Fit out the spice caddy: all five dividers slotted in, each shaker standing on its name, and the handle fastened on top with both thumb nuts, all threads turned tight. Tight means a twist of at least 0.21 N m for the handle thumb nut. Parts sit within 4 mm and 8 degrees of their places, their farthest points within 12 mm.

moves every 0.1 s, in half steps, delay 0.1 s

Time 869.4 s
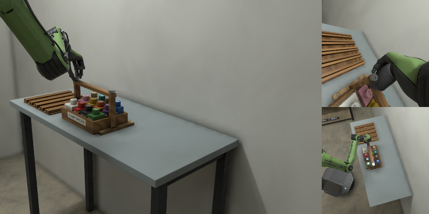C518 R408591632523597497529496596023t516526625i524564625m507564625r490540565e411558540

R506500501509552528500t499504499i499500500m499498499
R510500499513576538500t500511498i499499499m499496498r500500498
R509500496516584540500r500500497
R507498495516586537500t501508499m500497499
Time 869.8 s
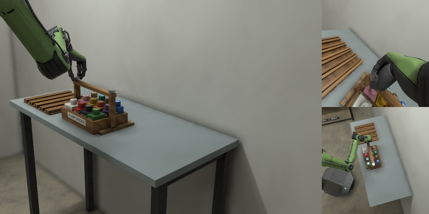C518 R409591632503600498562499578021t515526624i523562625m506563625r490541565e411557542

R507500495511586532500t502508498i500498499m500496498r500500497
R506500497504586528500t502509498i499497499m500494498r500500497
R504500498498584524500t502510497
R501500498493564517500t501506499i500499500m500498500r500500499
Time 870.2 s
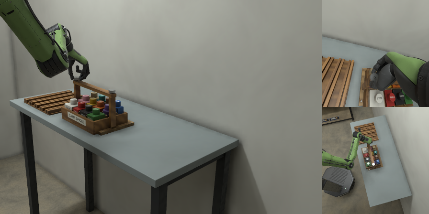C518 R410591631484598510595513529021t515526625i523562625m506562624r490541561e409557546

R500502500496530507500t500501500i500501500m500501500r500500502
R500502500502486497500t500499500i500502500m500502500
R497502501507448488500t500498500i500504500m500504501
R496500502505424480500t500497500i500505500m500505501
